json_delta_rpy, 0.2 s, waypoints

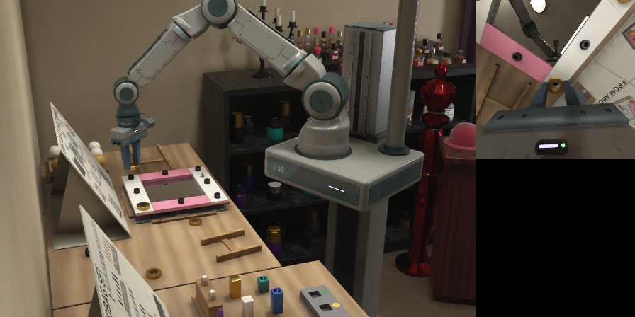R 421 -434 87, -1 1 -100, 97 24 -1, 32. Base. Camera 1373 959 760, -66 -65 -37, -70 71 0

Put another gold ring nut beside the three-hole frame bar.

{"arm": {"position": {"x": 0.9, "y": -5.4, "z": -12.1}, "rotation": {"roll": 0.0, "pitch": 0.0, "yaw": -0.1}, "grip": 0.00}}
